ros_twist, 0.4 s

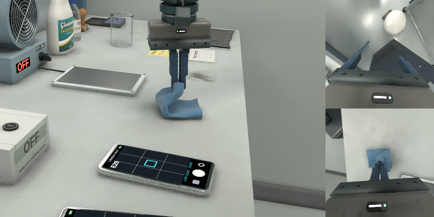R 332 -663 61, -7 4 -100, 88 -47 -8, 4. L 724 239 96, 0 0 -100, 0 100 0, 110. Camera 771 -126 314, -55 -73 -41, -81 58 7

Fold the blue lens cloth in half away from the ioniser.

right_twist: {linear: {x: -0.036, y: 0.013, z: -0.030}, angular: {x: 0.00, y: 0.00, z: 0.00}}
right_gripper: {position: 0.000}
left_twist: {linear: {x: 0.000, y: 0.000, z: 0.000}, angular: {x: 0.00, y: 0.00, z: 0.00}}
left_gripper: {position: 0.110}
